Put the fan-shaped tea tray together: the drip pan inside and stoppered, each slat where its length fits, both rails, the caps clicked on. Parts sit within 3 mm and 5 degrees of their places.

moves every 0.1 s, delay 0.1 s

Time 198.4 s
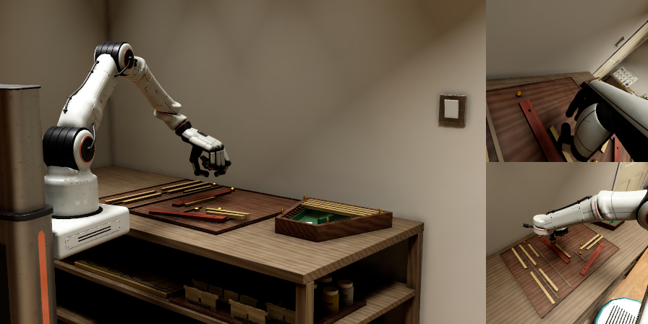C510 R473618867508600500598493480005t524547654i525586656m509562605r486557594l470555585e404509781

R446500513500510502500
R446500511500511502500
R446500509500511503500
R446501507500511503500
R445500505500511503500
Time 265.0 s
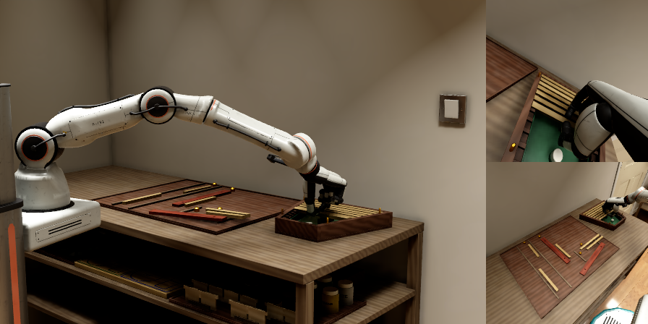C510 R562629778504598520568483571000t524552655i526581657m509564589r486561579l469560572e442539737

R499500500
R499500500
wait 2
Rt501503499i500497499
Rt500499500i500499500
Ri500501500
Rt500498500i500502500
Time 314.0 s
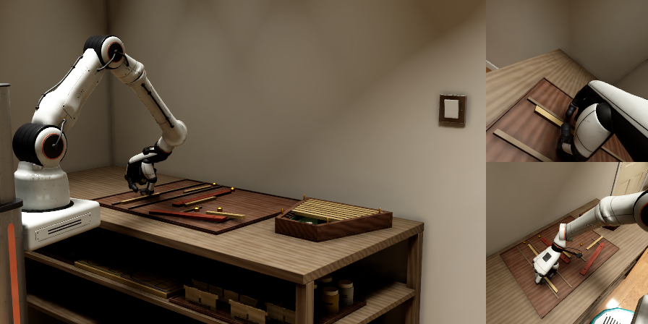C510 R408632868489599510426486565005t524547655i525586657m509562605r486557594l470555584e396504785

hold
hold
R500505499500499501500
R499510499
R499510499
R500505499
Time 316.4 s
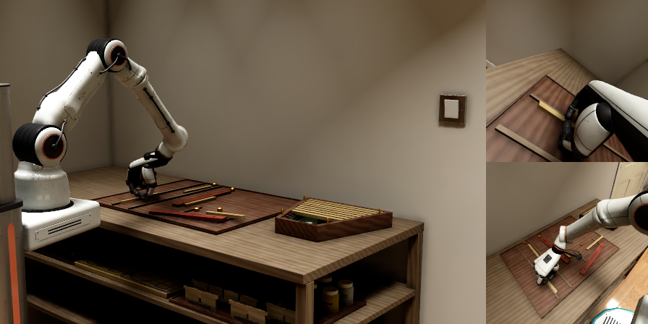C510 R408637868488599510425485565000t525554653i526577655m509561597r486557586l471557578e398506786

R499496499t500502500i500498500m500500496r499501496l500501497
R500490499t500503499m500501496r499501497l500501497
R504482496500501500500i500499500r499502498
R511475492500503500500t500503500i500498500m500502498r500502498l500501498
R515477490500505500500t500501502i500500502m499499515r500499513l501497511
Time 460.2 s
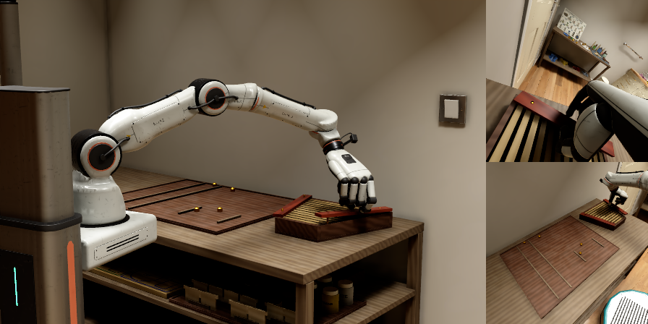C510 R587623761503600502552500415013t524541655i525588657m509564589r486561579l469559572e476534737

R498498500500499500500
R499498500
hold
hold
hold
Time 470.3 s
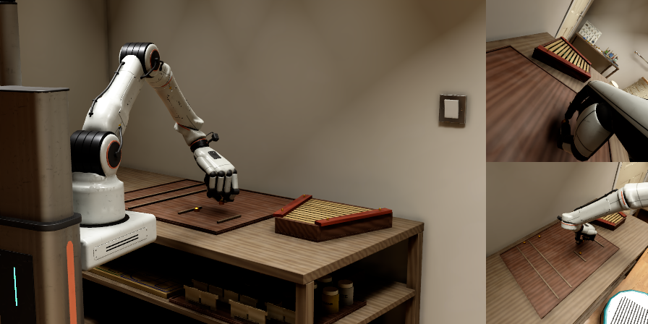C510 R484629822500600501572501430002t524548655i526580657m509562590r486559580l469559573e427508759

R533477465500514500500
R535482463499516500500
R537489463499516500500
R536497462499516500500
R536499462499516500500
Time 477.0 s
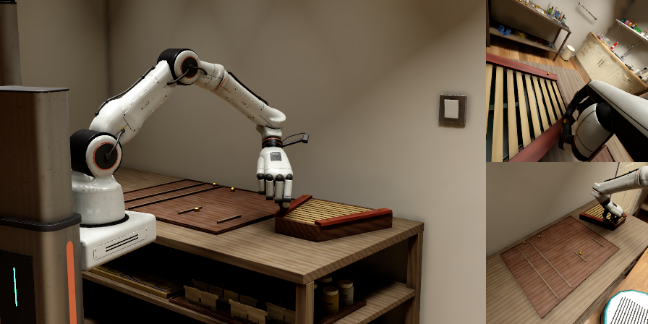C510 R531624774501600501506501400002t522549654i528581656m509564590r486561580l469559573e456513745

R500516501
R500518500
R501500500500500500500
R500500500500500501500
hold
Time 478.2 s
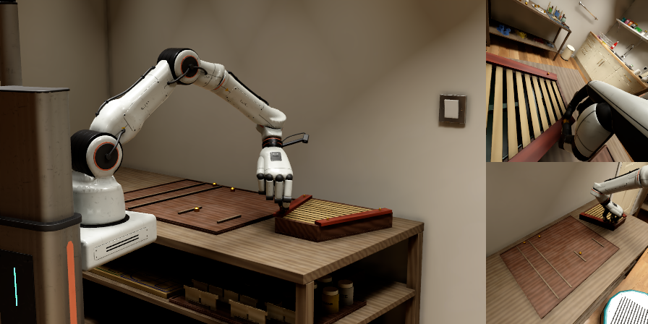C510 R531624774501600501506501400001t522549655i528580657m509564589r486561580l469559573e456513744

R499499499
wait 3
Rr500500499
Rt502510496i500490495
Rt500499500i500500501r500500501
Ri500501500r500500501
Rt501498500i501502500
Rt500497500i500503500
Rt500496500i500504500r500500499
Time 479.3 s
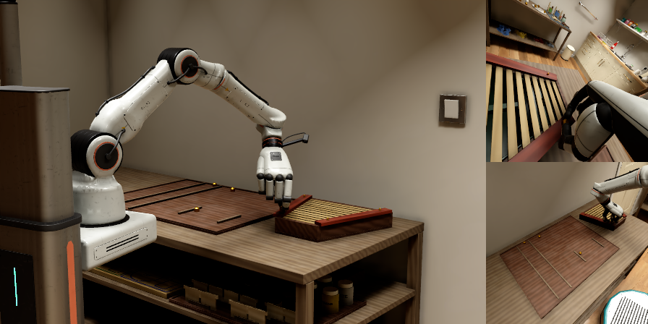C510 R531624774500600501506501400003t522548655i528581657m509564589r486561580l469559573e456513744

Rt501493500i499509500m500499506r500499502l500499502
Rt502496499i498508499m500499508r500495505l501497507
Rt502499499i498505499m500500508r500497509l501498505
Rt501501500m500500508r500499506
Ri499500500m500499507r500499504l501498504
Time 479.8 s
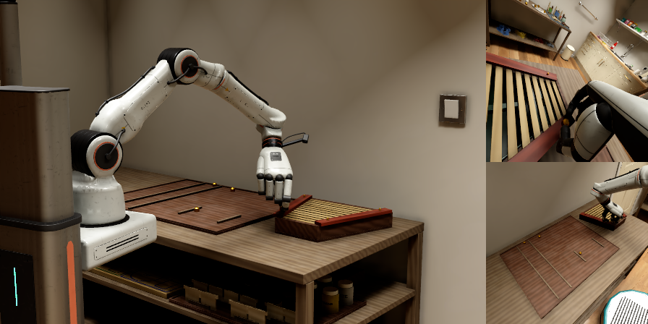C510 R531624774500600501506501400013t524542654i526590657m509563597r486557586l469556578e456513744

Rm500499506r500500503
R500497500r500500503l501499504
R500493501r500500503
R497488503499500500500r500500503l500501502
R491485506499501501500
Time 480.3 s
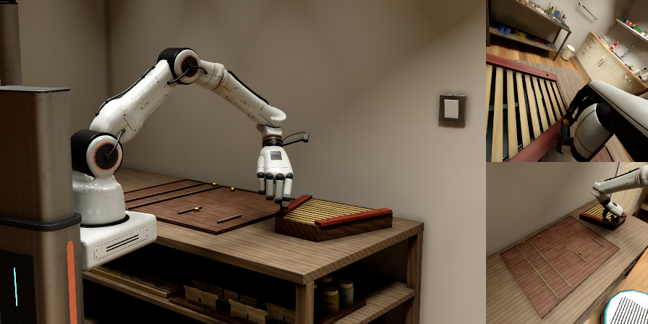C510 R532624774500600501506501400012t524543655i525591657m509562605r486557592l470555582e456513744

R481487513500504500500
R470493520500506500500l500500501
R462498526500508500500
R458500529500509500500
R457500530499509500500
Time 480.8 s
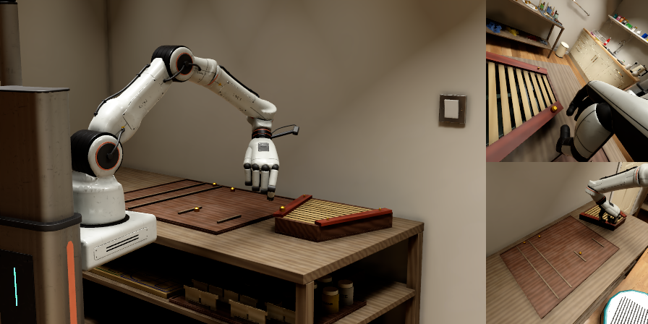C510 R520618783500600501497501400012t524543655i525591657m509562605r486557594l469555585e451511747

R457499530500509501500
R457500530500509501500
R457500529500509501500
R457500530501509501500
R457499530501509501500
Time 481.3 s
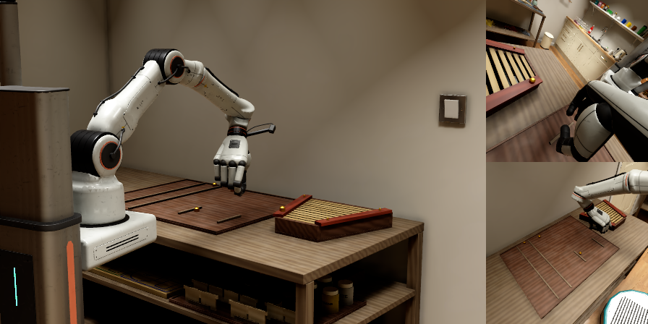C510 R496618800501600499480499402012t524543655i525591657m509562605r486557594l469555585e444514756

R457500530500509501500
R457501530500509501500
R458505529501508501500
R459512528501508501500
R466520523501507501500
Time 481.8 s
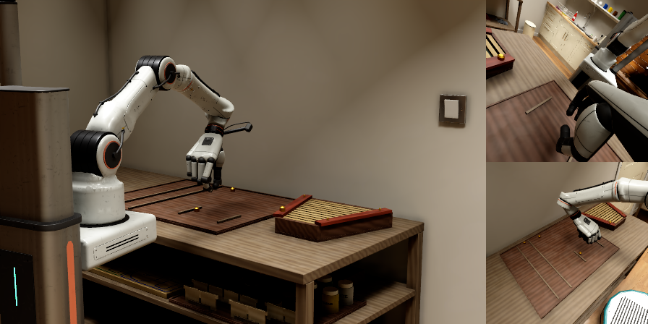C510 R475619815500600498466499406012t524543655i525591657m509562605r486557594l469555585e437519764

R475527517501506501500
R486525509
R494517503502501501500
R499508500
R501502499
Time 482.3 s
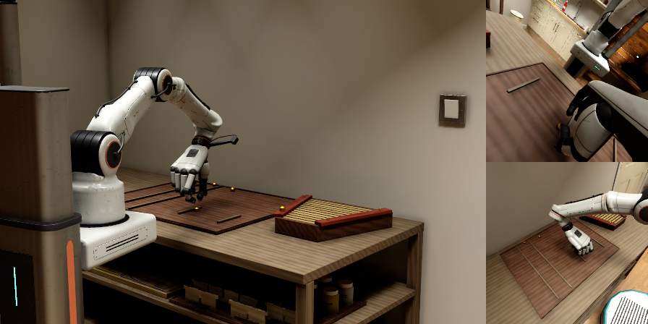C510 R461631825500600498456498410012t524543655i525591657m509562605r486557594l469555585e434528770

hold
hold
hold
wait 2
R501500498
hold
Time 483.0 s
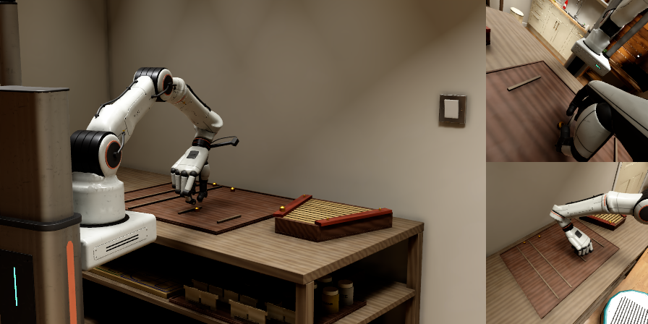C510 R461632825499600499456499410012t524543655i525591657m509562605r486557594l469555585e435527770

hold
hold
R500501500
R500505500500501499500
R500510500
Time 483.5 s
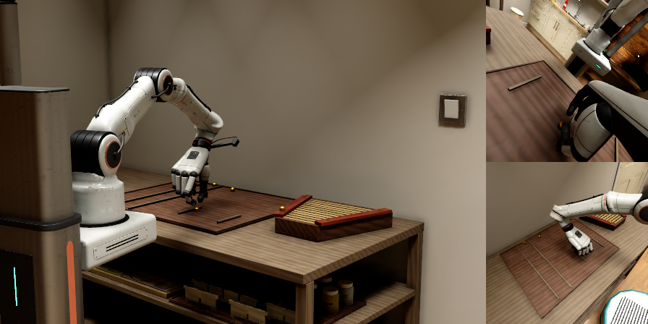C510 R461632825499600499456499410012t524543655i525591657m509562605r486557594l469555585e435528770

R500512500501500500500
R500510500501500500500
R500505499
hold
hold
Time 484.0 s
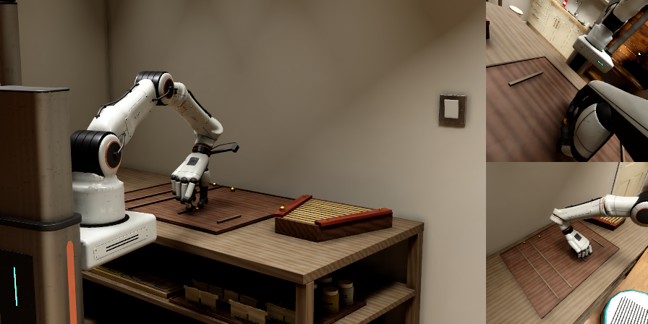C510 R461637826500600500455500411012t524543655i525591657m509562605r486557594l469555585e435530771

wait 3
Rt500505500i500495500
hold
Ri500495500
Rt500503500i500495500
Ri500495500
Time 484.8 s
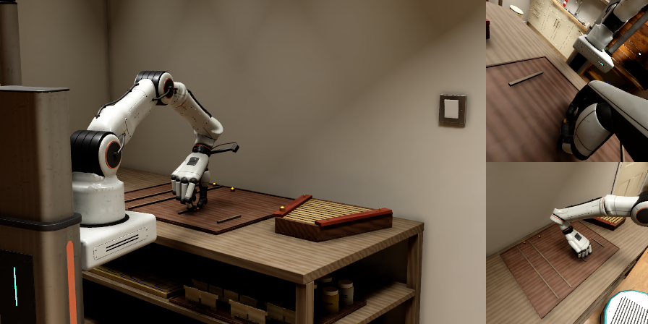C510 R461637826500600500455500410005t524547655i525586657m509562605r486557594l469555585e435530771

Rt500503500i501495500
Rt500503500i501495500
Rt500500499i500499499
Rt501502498i500497498m500500499r500500498l501500499
Rt501504497i500497497m500500496r500500496l501501496
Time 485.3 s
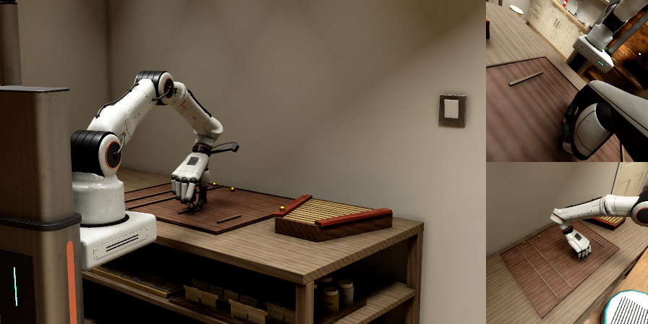C510 R461637826500600500455500410001t524549655i526581657m509562605r486557594l469555585e435530771

Rt501505498i501495498m500499495r500500496
Rt501506498m500500495r500500496l501501496
Rm500500495r500500496l501501496
Rm500500496r500500496
R500498499m500500496r499501496l500501497
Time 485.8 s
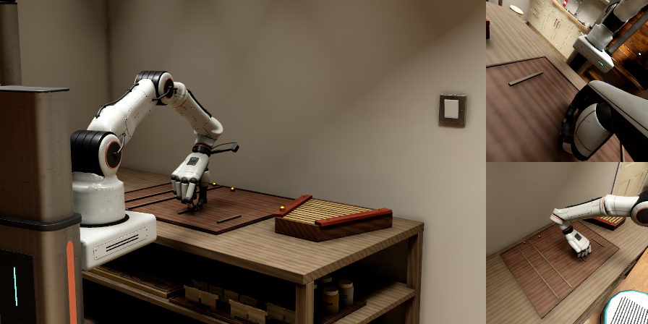C510 R461637826500600500455500410001t524549655i526581657m509562599r486557588l470557579e435530771

R500495499m500500496r499501496l500501497
R500491499m500500496r500501496l500501497
R503483499500498500500m500500496r500501496l500501497
R508476499500496500500
R516473499500493500500m500502498r499502498l500501498
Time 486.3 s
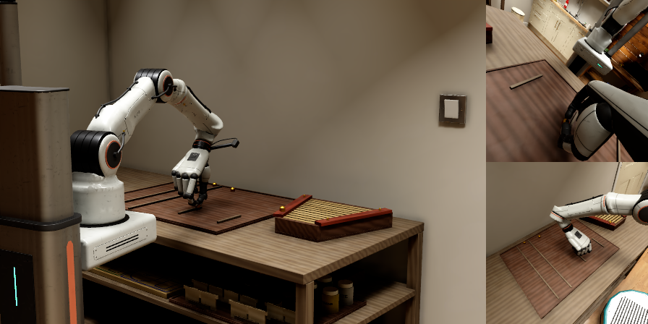C510 R462632826500600500457500410001t524549655i526581657m510562591r486558581l469559574e435528770

R523474498500489500500
R528477498500486500500m500502498r499502499
R531479498499485500500
R534485498499484499500
R536491498500483499500
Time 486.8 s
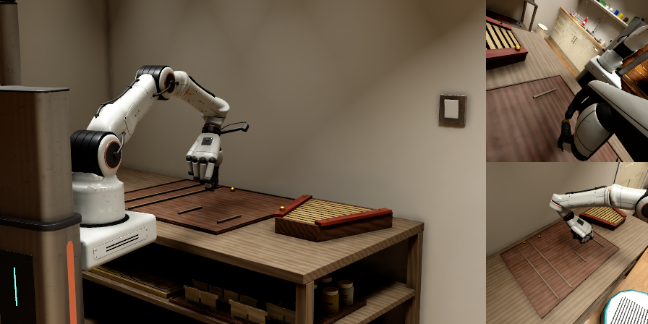C510 R476619825499600500480500402002t524549655i526581657m509564589r485560580l469559572e436526768

R537495497500482499500
R538498497499481499500
R539500497499481499500
R539501498500481499500
R538500498501481499500
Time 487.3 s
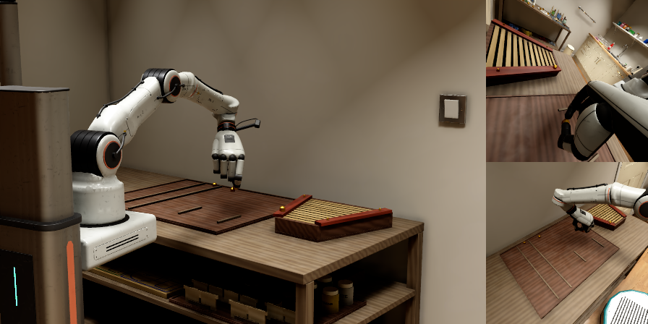C510 R497618824499600500514500401002t524549655i526581657m509564589r485560580l469559572e440528768

R538499498500481499500
R538499498500481499500
R538500498501481499500
R538500498501481499500
R539499498501481499500
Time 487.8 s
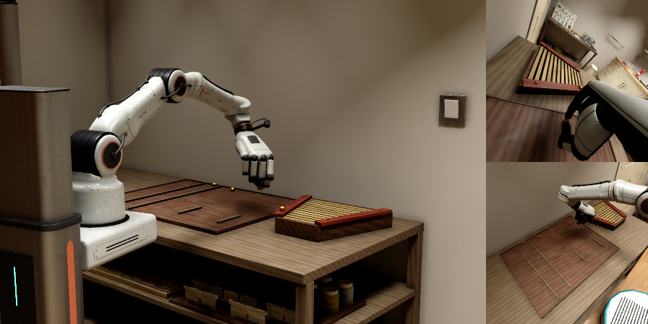C510 R515618823499600500545500411002t524549655i526581657m509564589r485560580l469559572e445528765

R539499498501481498500
R538499498501481498500
R538500498501481499500
R537500498501481499500
R537500498501482499500
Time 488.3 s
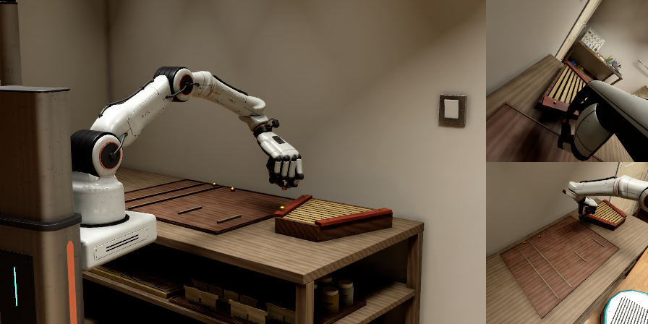C510 R538618822499600499575500434002t524549655i526581657m509564589r485560580l469559572e450527761

R535499498501483499500
R527500498501486499500
R518501499501491499500
R509503500501495499500
R503504500
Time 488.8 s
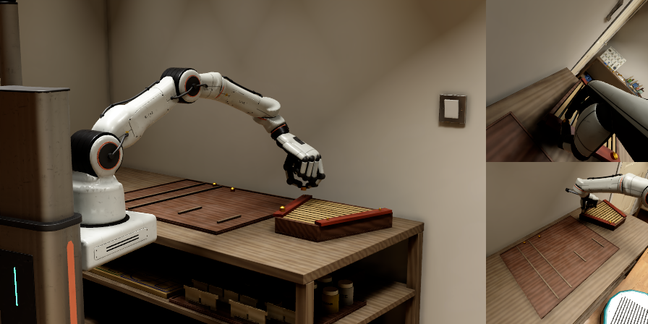C510 R553619821499600499589501455002t524549655i526581657m509564589r485560580l469559572e456527757

R500502499
R500500499501500499500
hold
hold
hold
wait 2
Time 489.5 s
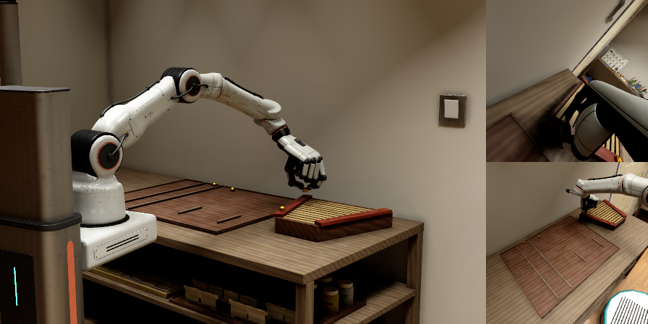C510 R554620821500600500590500456002t524549655i526581657m509564589r485560580l469559572e456527756

R498499500t502506497r500501499
hold
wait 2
R499500499
R498501500
R497502500
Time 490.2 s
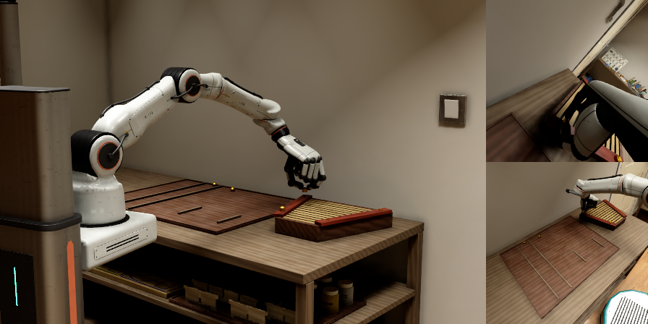C510 R554620822500600500590500456002t524549655i526581657m509564589r486561579l469559572e456527756

R497503500
R498503499
R499504499
R500504499
R500505499
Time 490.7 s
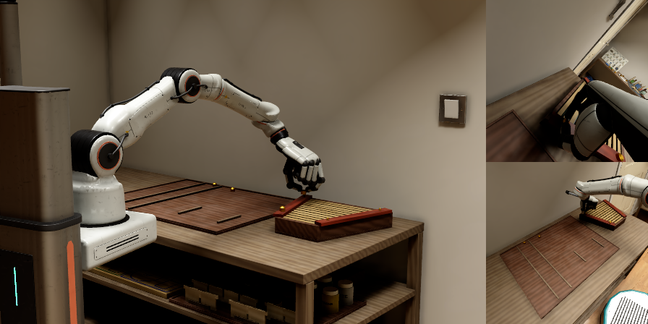C510 R553622822500600500590500456002t524549655i526581657m509564589r486561579l469559572e456527757

R499499499
hold
hold
hold
hold
